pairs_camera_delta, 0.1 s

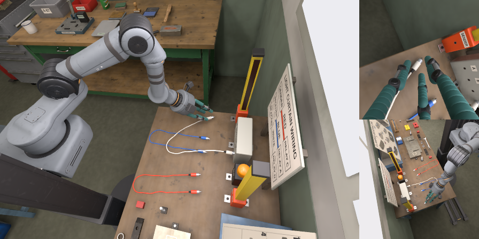R 131 -28 894, 71 27 65, 67 -53 -52, 38. Base. Camera 794, -13 -54 -83

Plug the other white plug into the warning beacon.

position x=+1 y=+2 z=+1 rotation rx=+0.0 ry=+0.0 rz=+0.0 grip=-10 | base forward=+0 left=+0 turn_left=+0.0
